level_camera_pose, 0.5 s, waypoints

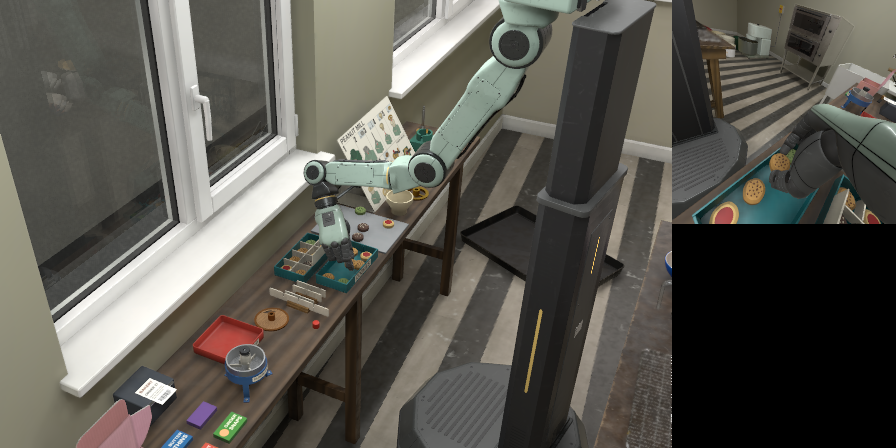R 32 1263 1714, 31 95 -1, -4 0 -100, 17, tips 20 30 148, 20 79 150, 8 53 78, -13 50 69. Camera 1321, 0 55 83, 100 1 0
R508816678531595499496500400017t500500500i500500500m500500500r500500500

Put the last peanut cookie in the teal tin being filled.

R508823678531595499496500400002t500505499i500494499
